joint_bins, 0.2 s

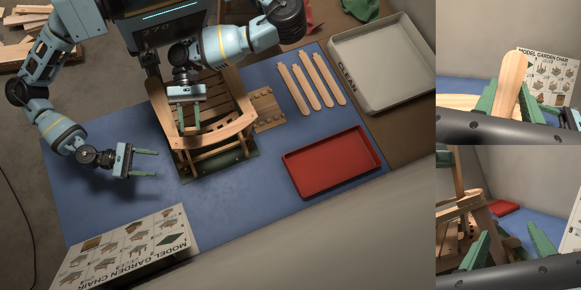R joints 43 58 -35 102 -35 36 -86, 518 -219 176, 44 89 -8, 89 -45 -3, 60. L joints 130 6 -109 121 -156 88 118, 493 -71 312, 93 -26 -26, -25 -97 7, 35. Torso joints 451. Base. Camera 782 -126 1112, -25 13 -96, 38 93 3

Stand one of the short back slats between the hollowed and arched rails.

128 128 128 128 128 128 128 140 126 126 127 124 126 128 128 0 128 128 128 128
